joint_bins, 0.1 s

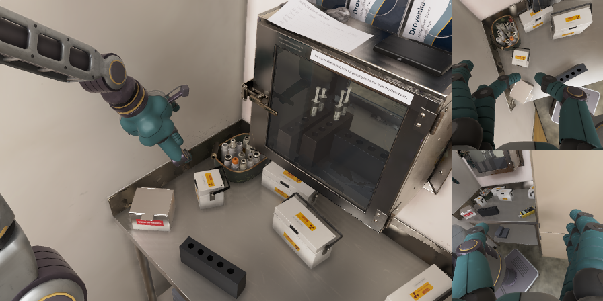R joints 65 -2 -6 147 50 71 -61, 335 -284 379, 59 71 -39, 70 -69 -18, 202, tips 0 -119 232, 37 116 235, 0 116 235, -37 116 235. L joints 34 -20 -27 135 -3 21 39, 289 659 371, 42 25 -87, 27 -95 -14, 35, tips 0 33 232, 37 -139 224, 0 -31 235, -37 -125 231. Torso joints 244. Camera 291 -156 1106, 11 72 -68, 99 -14 1

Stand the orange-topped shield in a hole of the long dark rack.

128 128 128 128 128 128 128 255 128 128 128 128 128 128 128 128 128 128 128 128 121 142 119 120 134 131 118 45 128 128 128 128 128 128 128 128 128 128 128 128 128
